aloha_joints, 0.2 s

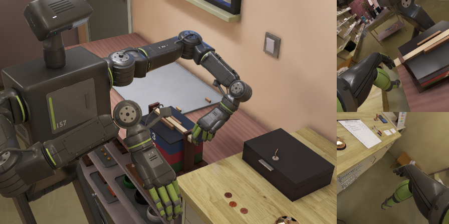R joints 93 18 -71 88 -122 96 -117, 560 -29 366, 0 0 -100, 100 0 0, 96, tips 15 -12 123, 21 106 124, 4 106 125, -13 107 122, -28 104 102. L joints 78 93 -92 101 129 -86 -94, 268 410 176, -16 -4 -99, 13 99 -7, 43, tips 16 -17 124, 23 -76 126, 6 -75 125, -10 -40 66, -21 -39 59. Torso joints 455. Base. Camera 1162 -530 1108, -64 55 -54, 65 76 0
[1.358, 1.631, -1.604, 1.763, 2.247, -1.501, -1.632, 0.45, 0.016, -0.017, 0.124, 0.023, -0.076, 0.126, 0.006, -0.075, 0.125, -0.010, -0.040, 0.066, -0.021, -0.039, 0.059, 1.631, 0.313, -1.231, 1.541, -2.132, 1.673, -2.040, 1.00, 0.015, -0.012, 0.123, 0.021, 0.106, 0.124, 0.004, 0.106, 0.125, -0.013, 0.107, 0.122, -0.028, 0.104, 0.102, 0.455, 0.000, 0.000, 0.000]

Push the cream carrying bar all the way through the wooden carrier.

[1.357, 1.637, -1.603, 1.768, 2.247, -1.503, -1.632, 0.45, 0.016, -0.017, 0.124, 0.023, -0.076, 0.126, 0.006, -0.075, 0.125, -0.010, -0.040, 0.066, -0.021, -0.039, 0.059, 1.631, 0.313, -1.231, 1.541, -2.132, 1.672, -2.040, 1.00, 0.015, -0.012, 0.123, 0.021, 0.106, 0.124, 0.004, 0.106, 0.125, -0.013, 0.107, 0.122, -0.028, 0.104, 0.102, 0.455, 0.000, 0.000, 0.000]
